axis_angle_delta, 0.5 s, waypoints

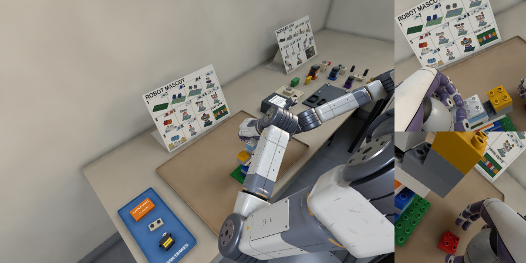R 426 -176 52, 0 0 -100, 100 3 0, 49, tips 15 15 124, 23 79 125, 6 79 125, -10 40 66, -22 40 59. L 431 -27 197, 2 -24 -97, -100 -6 0, 0, tips 18 -35 106, 19 -51 107, 6 -43 74, -10 -41 65, -21 -39 59. Base. Camera 114 481 784, 58 -45 -68, -66 -74 -8

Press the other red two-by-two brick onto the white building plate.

right position: 0.0 0.0 0.0; gripper: 4.9; thumb: 0.0 -0.1 0.0; index: 0.0 0.1 0.0; middle: 0.0 0.0 0.0; ring: 0.0 0.0 0.0; little: 0.0 0.0 0.0
left position: -0.1 0.0 -1.1; gripper: 0.0; thumb: 0.0 -0.7 0.0; index: 0.0 0.0 0.0; middle: 0.0 0.0 0.0; ring: 0.0 0.0 0.0; little: 0.0 0.0 0.0
base: 0.0 0.0 0.0
